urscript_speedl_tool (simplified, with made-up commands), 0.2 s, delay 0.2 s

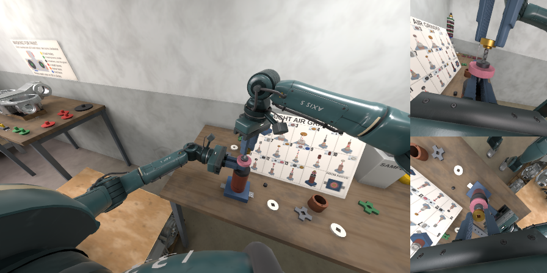R 141 308 337, 0 100 -1, -82 0 -58, 26. L 139 392 338, 94 1 -35, -35 0 -94, 11. Base. Camera 559, 0 61 80, 100 0 0

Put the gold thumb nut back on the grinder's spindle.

right: speedl(in_tool([0.001, 0.002, 0.052, 0.00, 0.00, 0.00]), a=5)
right: rq_move(255)
left: speedl(in_tool([0.000, 0.000, 0.000, 0.00, 0.00, 0.00]), a=5)
left: rq_move(255)
set_base([0.000, 0.000, 0.00])
